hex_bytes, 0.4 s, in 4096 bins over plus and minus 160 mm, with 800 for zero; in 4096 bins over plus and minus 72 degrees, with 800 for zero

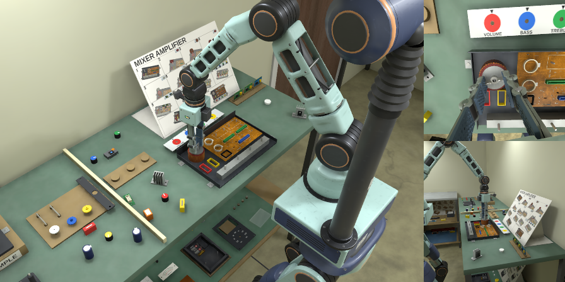R -45 986 1042, 1 100 0, 49 0 87, 32. Base. Camera 1904, 0 68 73, 100 -1 0

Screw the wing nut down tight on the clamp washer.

7FC7F8802805804D5EFFF800800800
